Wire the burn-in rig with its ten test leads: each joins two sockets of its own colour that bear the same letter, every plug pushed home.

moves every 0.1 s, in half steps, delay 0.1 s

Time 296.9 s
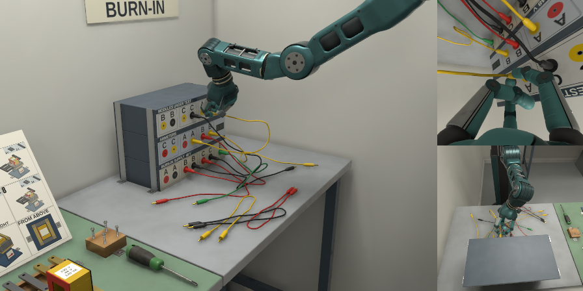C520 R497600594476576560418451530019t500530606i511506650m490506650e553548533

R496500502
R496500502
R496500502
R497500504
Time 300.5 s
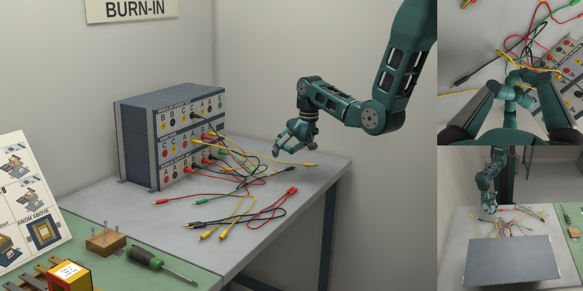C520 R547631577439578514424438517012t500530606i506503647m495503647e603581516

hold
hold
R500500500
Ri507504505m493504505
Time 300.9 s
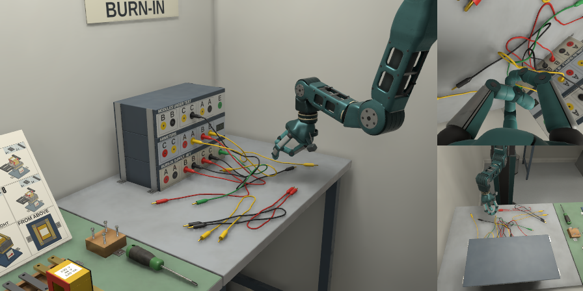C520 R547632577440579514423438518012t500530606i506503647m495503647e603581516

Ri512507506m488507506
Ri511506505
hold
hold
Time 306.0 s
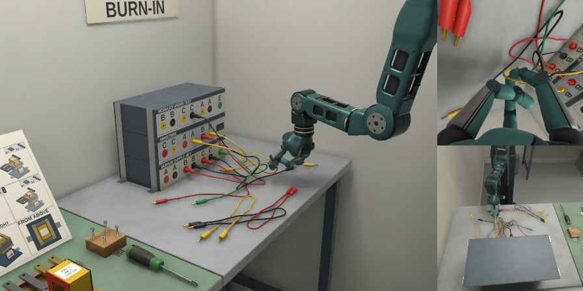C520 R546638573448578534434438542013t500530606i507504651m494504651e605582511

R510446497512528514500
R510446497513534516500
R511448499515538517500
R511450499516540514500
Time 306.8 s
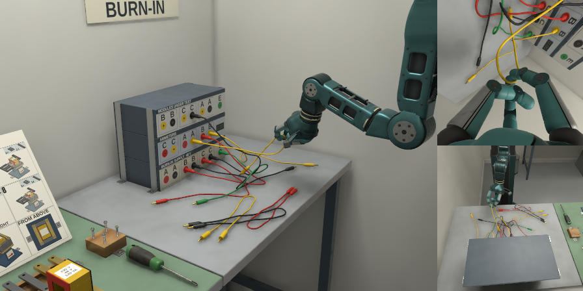C520 R551614574465557574475418551013t500530606i507504651m494504651e615584498

R513456503521544505500
R515456504522544504500
R519458506524542504500
R522458509528540502500
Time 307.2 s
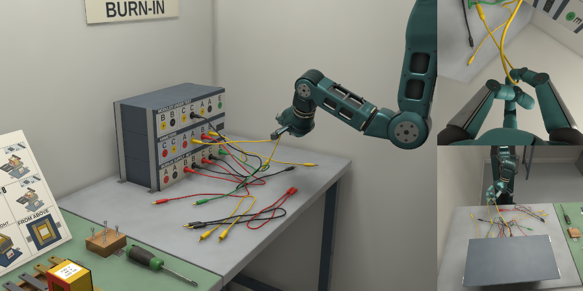C520 R555604575490542590495409542013t500530606i507504651m494504651e615584499

R528460511531538500500
R528464511530534498500
R517478507520522499500
hold
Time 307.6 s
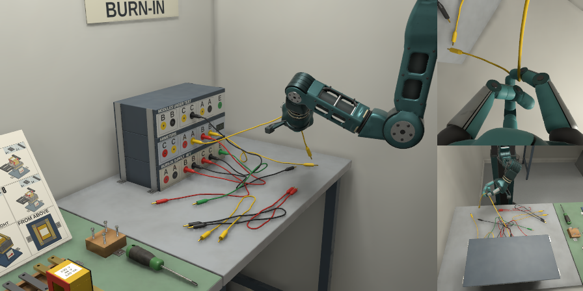C520 R561595577515522596504402522013t500529606i507504651m494504651e612584500

hold
hold
hold
hold
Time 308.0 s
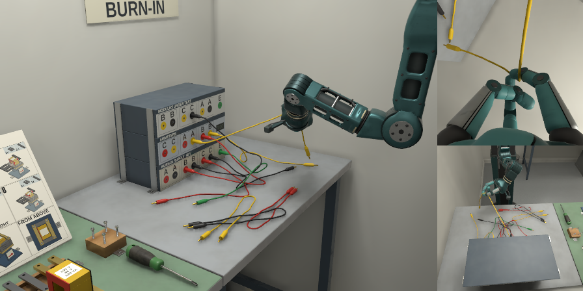C520 R561595577517521596504402520013t500530606i507504651m494504651e611584501

hold
hold
hold
hold
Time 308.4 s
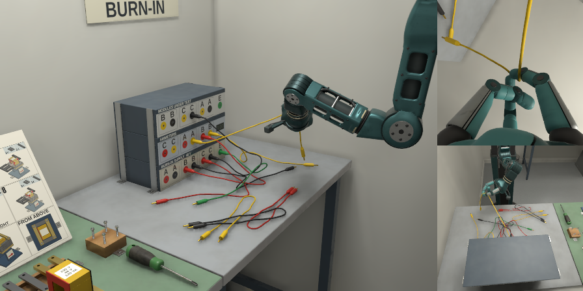C520 R561595577517521596504402520013t500530606i507504651m494504651e611584501

hold
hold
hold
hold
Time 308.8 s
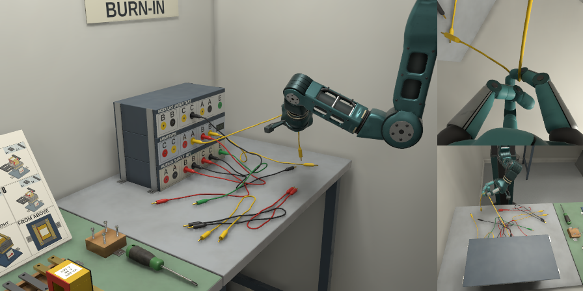C520 R561595577517521596504402520013t500530606i507504651m494504651e611584501

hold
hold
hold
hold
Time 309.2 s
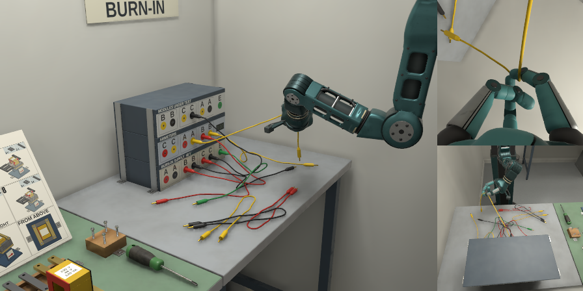C520 R561595577517521596504402520013t500530606i507504651m494504651e611584501

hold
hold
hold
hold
R508520503496504500500
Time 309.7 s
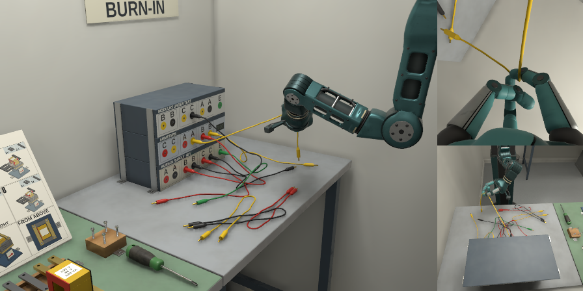C520 R561595577517521596504402520013t500529606i507504651m494504651e611584501

R511540504494508501500
R510546502492508502500
R508548498488508504500
R505548497486508503500
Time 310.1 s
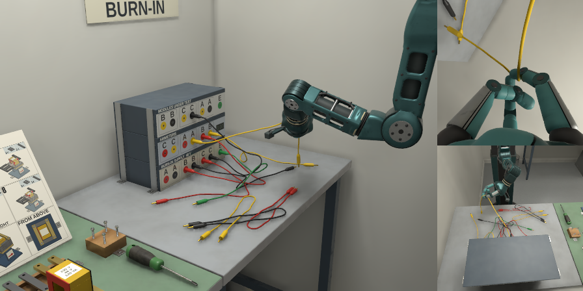C520 R563602578521525595505403524013t500530606i507504651m494504651e611584501

R499546494486508503500
R491542487485508505500
R486538480483506506500
R481534476482504504500
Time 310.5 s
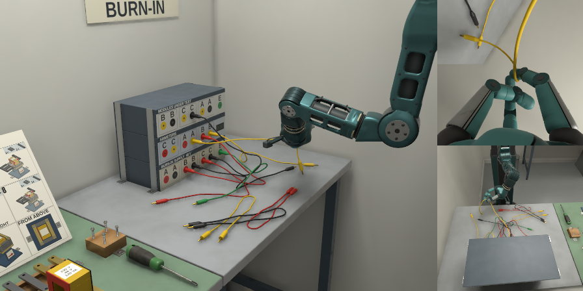C520 R563613576526535590510406534013t500530606i507504651m494504651e609583502

R479532472482504504500
R479532472481506507500
R479532472481506507500
R479532472483506506500
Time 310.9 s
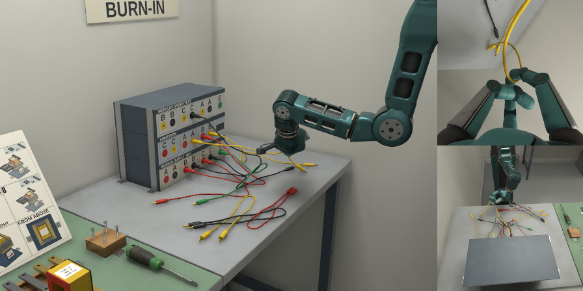C520 R559621570528548583515412546013t500530606i507504651m494504651e606583503

R479532472483506506500
R481534471483506506500
R479532472483504506500
R479532472483504506500
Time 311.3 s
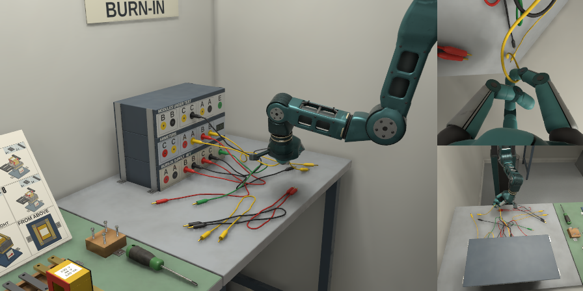C520 R555628563529559575521419555013t500530606i507504651m494504651e602583504

R479532472483504506500
R479532472484504508500
R478532473486504507500
R478532475487504506500
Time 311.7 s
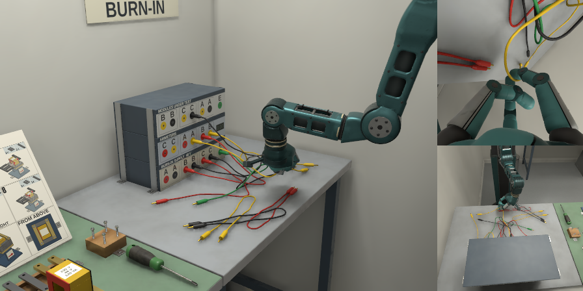C520 R550636557528569566527428564013t500529606i507504651m494504651e599582505

R478532475487504506500
R478532473487502506500
R478530475487502506500
R487518484i496498498
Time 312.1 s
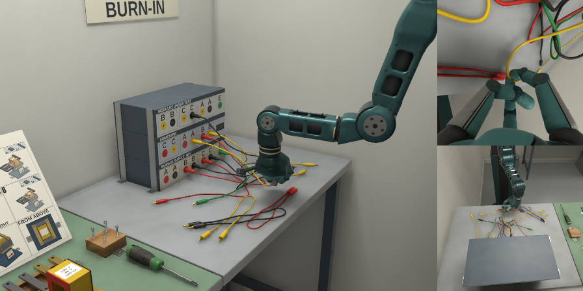C520 R545643551527576559532436569012t500530606i506504650m494503650e596581506

hold
hold
hold
R500500500i510506502m490506502
